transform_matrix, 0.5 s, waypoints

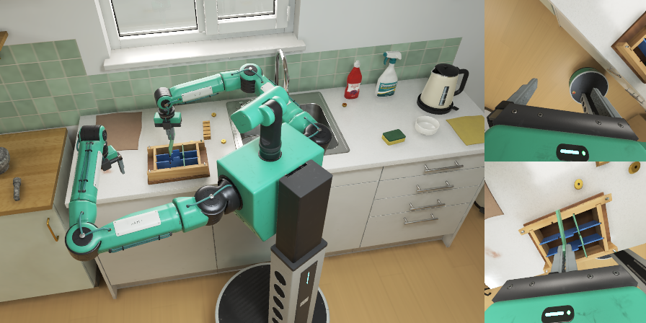R 614 87 163, 0 -1 -100, -64 -77 1, 3. L 465 444 256, 0 0 -100, 0 -100 0, 110. Base. Camera -728 727 1408, 57 -44 -70, -63 -78 -2
right matrix: 0.770 -0.638 -0.001 0.614 -0.638 -0.770 -0.009 0.087 0.006 0.008 -1.000 0.163; gripper: 0.003
left matrix: 1.000 0.005 -0.001 0.465 0.005 -1.000 -0.001 0.444 -0.001 0.001 -1.000 0.256; gripper: 0.110
base: 0.000 0.000 0.000

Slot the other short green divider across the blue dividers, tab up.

right matrix: 0.869 -0.494 -0.006 0.601 -0.494 -0.869 -0.005 0.117 -0.003 0.007 -1.000 0.136; gripper: 0.000
left matrix: 1.000 0.005 -0.001 0.465 0.005 -1.000 0.000 0.443 -0.001 0.000 -1.000 0.256
